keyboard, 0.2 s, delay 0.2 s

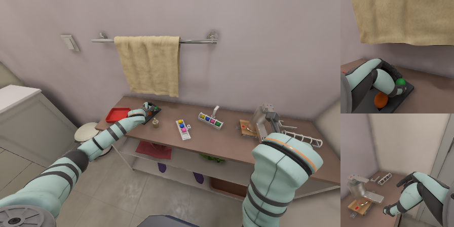R 324 334 192, 19 71 68, 96 1 -28, 40, tips 12 3 105, 13 75 105, 5 36 62. L -127 493 554, 58 67 47, 49 17 -85, 19, tips 13 -22 104, 18 -52 105, 3 -55 105. Base. Camera 521, -4 70 71, 100 6 0

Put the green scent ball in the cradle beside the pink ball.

L> d10 r22 s12 q1 x16 thumb 0 -1 0 index 0 2 1 middle 1 2 -1
